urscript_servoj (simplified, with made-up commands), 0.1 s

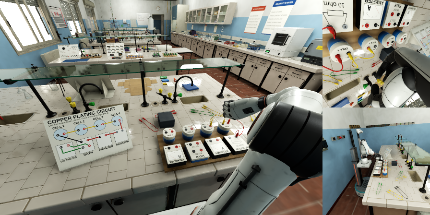R joints 59 13 95 28 88 122, 555 -399 1164, 93 -18 -33, -5 80 -59, 7, tips 24 47 154, 25 87 157, 9 61 105, -14 57 94, -30 55 84. Torso joints 516. Base. Camera 27 139 1599, 80 -15 -58, -18 -98 0
servoj([1.0243, 0.2343, 1.6588, 0.4960, 1.5393, 2.1343])
rq_move(243)
set_thumb([0.024, 0.047, 0.154])
set_index([0.025, 0.087, 0.157])
set_middle([0.009, 0.061, 0.105])
set_ring([-0.014, 0.057, 0.094])
set_little([-0.030, 0.055, 0.084])
set_torso([0.516])
set_base([0.000, 0.000, 0.0000])

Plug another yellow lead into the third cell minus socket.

servoj([0.9642, 0.2752, 1.5650, 0.4040, 1.4786, 2.0085])
rq_move(242)
set_middle([0.009, 0.062, 0.105])
set_ring([-0.015, 0.057, 0.094])
set_little([-0.030, 0.056, 0.085])
set_base([0.000, 0.000, -0.0001])
